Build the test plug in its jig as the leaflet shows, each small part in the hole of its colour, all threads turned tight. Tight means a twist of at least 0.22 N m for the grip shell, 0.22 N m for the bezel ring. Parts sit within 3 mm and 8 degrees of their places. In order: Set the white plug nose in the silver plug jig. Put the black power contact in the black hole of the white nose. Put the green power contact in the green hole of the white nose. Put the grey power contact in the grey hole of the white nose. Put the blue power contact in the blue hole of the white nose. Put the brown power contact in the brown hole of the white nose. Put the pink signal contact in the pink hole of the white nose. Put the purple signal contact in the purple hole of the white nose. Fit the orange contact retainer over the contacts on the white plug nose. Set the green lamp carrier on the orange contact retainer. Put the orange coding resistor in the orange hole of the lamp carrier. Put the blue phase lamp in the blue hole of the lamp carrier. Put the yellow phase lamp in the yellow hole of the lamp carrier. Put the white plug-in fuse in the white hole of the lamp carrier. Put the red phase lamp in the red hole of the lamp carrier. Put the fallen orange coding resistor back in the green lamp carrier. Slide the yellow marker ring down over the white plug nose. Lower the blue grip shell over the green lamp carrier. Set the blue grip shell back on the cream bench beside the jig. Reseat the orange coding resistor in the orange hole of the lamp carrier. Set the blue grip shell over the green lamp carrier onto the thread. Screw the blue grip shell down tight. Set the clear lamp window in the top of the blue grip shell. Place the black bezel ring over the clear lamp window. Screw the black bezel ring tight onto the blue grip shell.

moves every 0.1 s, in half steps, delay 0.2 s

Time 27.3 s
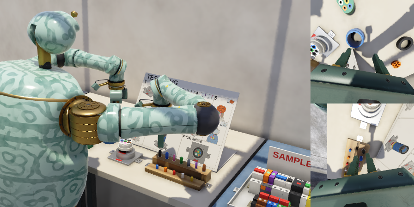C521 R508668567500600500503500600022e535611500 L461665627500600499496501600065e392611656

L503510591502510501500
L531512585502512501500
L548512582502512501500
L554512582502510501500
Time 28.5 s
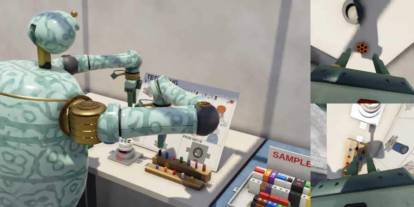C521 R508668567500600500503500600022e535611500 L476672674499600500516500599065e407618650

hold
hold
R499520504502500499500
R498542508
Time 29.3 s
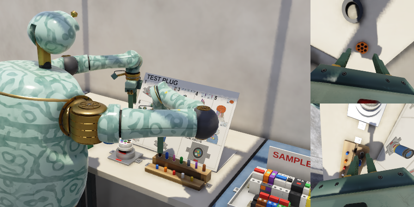C521 R508676569500600500503500600022e535616501 L476672673500600500516500599065e407618650

hold
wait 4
R499498498
hold
hold
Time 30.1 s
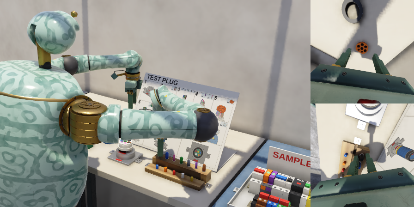C521 R508677568501600501503499600022e535616501 L476672673500600500516500599065e407618650

hold
R499498498
R499498498500500500486
hold
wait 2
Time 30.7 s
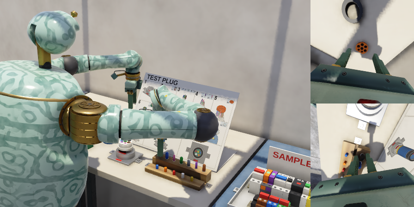C521 R508677568501600501503499600010e535616501 L476672673500600500516500599065e407618650

R498496499500500500497
R498482499
R498466499
R499454498
R499446498
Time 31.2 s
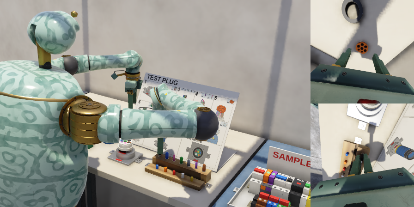C521 R508673568500600501503499600010e535614501 L476672673500600500516500599065e407618650

R500444500
R496444501
R476448511
R453454523
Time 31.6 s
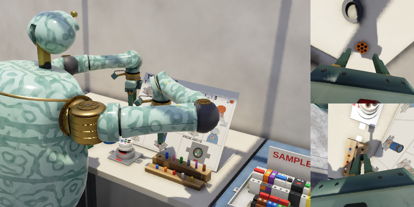C521 R508661568500600501503499600010e535607501 L476672673500600500516500599065e407618650

R431464535498500499500
R413476544
R409482545
R416486541
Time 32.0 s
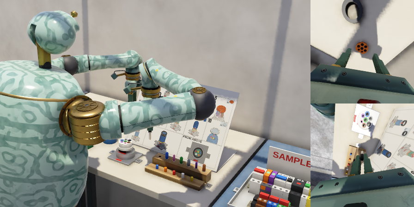C521 R493653576501600500503500600010e531602515 L476672673500600500516500599065e407618650

R439502529e476510559
R466522517e488524532
R486530506
R496528501
